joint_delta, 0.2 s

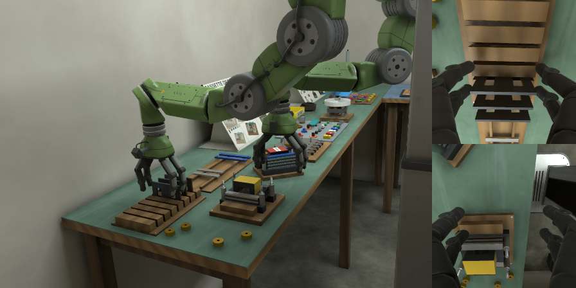R joints -38 -51 56 93 139 120 -3, 260 -58 95, 0 0 -100, -100 0 0, 105, tips 18 -61 147, 18 61 147, -18 61 147, -18 -62 146. L joints -6 3 34 56 38 -115 -136, 526 150 68, 0 0 -100, 100 0 0, 82, tips 18 50 147, 18 -48 147, -18 -55 146, -18 54 146. Torso joints 828. Base. Camera -119 898 464, 50 -82 -28, -86 -50 -7

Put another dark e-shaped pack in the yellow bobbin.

R599484556491467551371501i500500500m500500500r500501500 L500497507502505491505503t500501500i500497500m500508500r500495500 B500500500
